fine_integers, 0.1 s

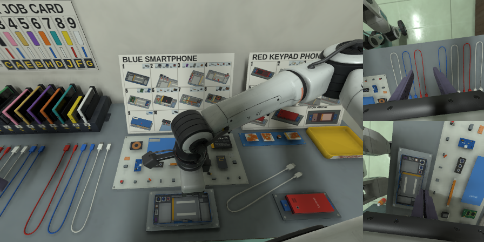R 323 -88 40, 1 -1 -100, 99 -17 1, 3. L 397 365 165, 0 0 -100, 20 98 0, 60. Base. Camera 147 -21 521, 66 -18 -73, -26 -97 0
32274,-8837,4034,23959,20134,-50,346,39655,36463,16546,-3119,-31237,11,5953,0,0,0

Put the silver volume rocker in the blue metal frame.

28423,-6252,4034,24188,19970,-130,364,39681,36441,16538,-3119,-31241,15,5953,-2,-2,0
